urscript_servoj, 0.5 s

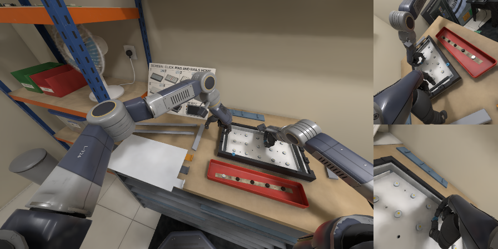R joints 82 78 -89 103 50 -64 48, 499 -408 26, 5 -2 -100, 93 -36 5, 2, tips 18 34 106, 19 58 107, 7 45 65, -10 41 59, -22 41 53. L joints -8 95 -83 51 105 -75 -53, 512 -153 111, 19 11 -98, 29 94 16, 47, tips 15 -4 123, 15 -89 124, 6 -44 74, -10 -40 66, -21 -39 59. Torso joints 495. Base. Camera 117 -5 515, 73 -2 -68, -3 -100 0
servoj([1.4246, 1.3699, -1.5618, 1.8035, 0.8752, -1.1213, 0.8406]) # right
rq_move(250) # right
set_thumb([0.018, 0.034, 0.106]) # right
set_index([0.019, 0.058, 0.107]) # right
set_middle([0.007, 0.045, 0.065]) # right
set_ring([-0.010, 0.041, 0.059]) # right
set_little([-0.022, 0.041, 0.053]) # right
servoj([-0.1311, 1.6536, -1.4445, 0.8818, 1.8411, -1.3104, -0.9313]) # left
rq_move(130) # left
set_thumb([0.015, -0.004, 0.123]) # left
set_index([0.015, -0.089, 0.124]) # left
set_middle([0.006, -0.044, 0.074]) # left
set_ring([-0.010, -0.040, 0.066]) # left
set_little([-0.021, -0.039, 0.059]) # left
set_torso([0.495])
set_base([0.000, 0.000, 0.0000])

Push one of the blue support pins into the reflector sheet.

servoj([1.4302, 1.3528, -1.5754, 1.7924, 0.8596, -1.1047, 0.8326]) # right
rq_move(254) # right
set_thumb([0.018, 0.037, 0.105]) # right
set_index([0.019, 0.054, 0.106]) # right
set_little([-0.021, 0.041, 0.053]) # right
servoj([-0.1323, 1.6534, -1.4446, 0.8794, 1.8412, -1.3108, -0.9325]) # left
rq_move(129) # left
set_thumb([0.015, -0.005, 0.123]) # left
set_index([0.015, -0.090, 0.124]) # left
set_base([0.000, 0.000, -0.0004])
